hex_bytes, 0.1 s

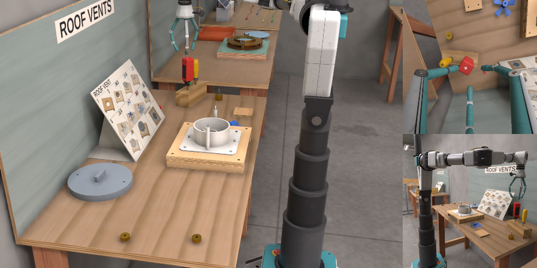R -72 582 2089, 0 100 0, -78 0 -63, 64, tips 0 -39 199, 34 20 200, -33 19 200. Base. Camera 850, 0 43 90, 100 0 0

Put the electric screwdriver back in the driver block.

7FF7CF82980080280EA20800800800800800800800800800800800800
